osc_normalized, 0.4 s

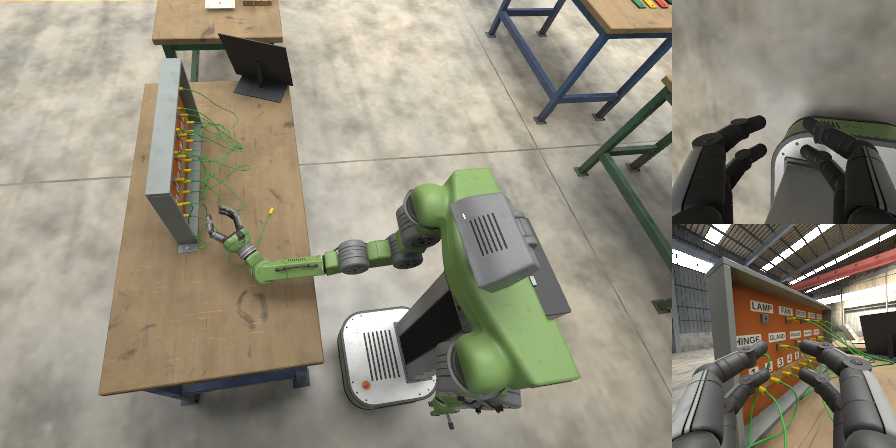R 688 -412 1022, 57 -78 26, -80 -60 -4, 34, tips 18 -25 146, 18 25 147, -18 25 147, -18 -25 147. L -147 275 412, -27 11 -96, 96 1 -27, 40, tips 18 28 147, 18 -28 147, -18 -28 147, -18 28 147. Base. Camera 462 262 2112, -14 -48 -87, -99 15 8

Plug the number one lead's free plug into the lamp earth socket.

[-0.441, -0.336, -0.211, 0.315, 0.072, -0.704, 0.45, 0.000, 0.000, 0.000, 0.000, 0.000, 0.000, 0.000, 0.000, 0.000, 0.000, 0.000, 0.000, 0.000, 0.000, 0.000, 0.000, 0.000, 0.000, 0.36, 0.000, 0.000, 0.000, 0.000, 0.000, 0.000, 0.000, 0.000, 0.000, 0.000, 0.000, 0.000, 0.000, 0.000, 0.000]
